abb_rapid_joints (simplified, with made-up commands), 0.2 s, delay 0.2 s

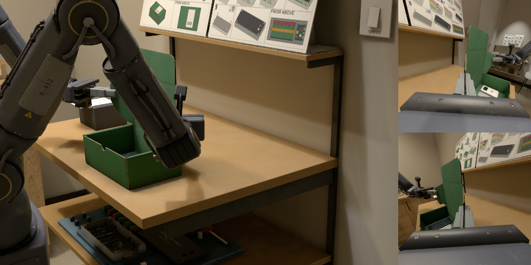R joints 18 26 -5 119 90 71 27, 486 -146 945, 53 85 -1, 85 -53 -2, 2. L joints 14 25 -12 121 92 73 26, 480 158 944, 57 -82 -1, -82 -57 2, 2. Torso joints 394. Base. Camera -160 -1176 1287, 54 79 -30, 82 -57 -3
T_ROB_R: MoveAbsJ [17.9,26.1,-5.1,118.6,90.2,70.9,27.4], v10, fine, tool0;
T_ROB_R: g_MoveTo 1.9;
T_ROB_L: MoveAbsJ [14.4,25.1,-11.5,120.7,92.5,73.4,25.7], v10, fine, tool0;
T_ROB_L: g_MoveTo 1.9;
Set_torso [393.9];
Set_base [0.0,0.0,0.0];

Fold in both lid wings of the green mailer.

T_ROB_R: MoveAbsJ [18.7,31.9,-5.1,105.8,77.4,79.2,37.4], v300, fine, tool0;
T_ROB_R: g_MoveTo 23.9;
T_ROB_L: MoveAbsJ [15.8,30.6,-11.4,108.1,80.1,81.4,35.2], v300, fine, tool0;
T_ROB_L: g_MoveTo 23.9;
Set_base [0.1,0.0,0.0];
